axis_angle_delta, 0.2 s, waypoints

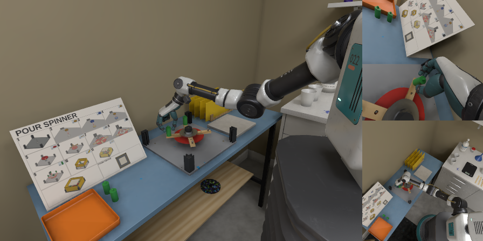R 557 -471 105, 0 0 -100, 92 39 0, 27, tips 15 25 124, 24 66 125, 6 68 126, -10 43 56, -22 41 52. Base. Camera 229 357 573, 27 -86 -44, -96 -28 -5

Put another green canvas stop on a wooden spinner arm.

position: 0.0 0.0 0.0; gripper: 3.6; thumb: 0.0 -0.4 0.0; index: 0.0 0.6 0.0; middle: 0.0 0.4 0.0; ring: 0.0 -0.1 0.4; little: 0.1 -0.2 0.6
base: 0.0 0.0 0.0
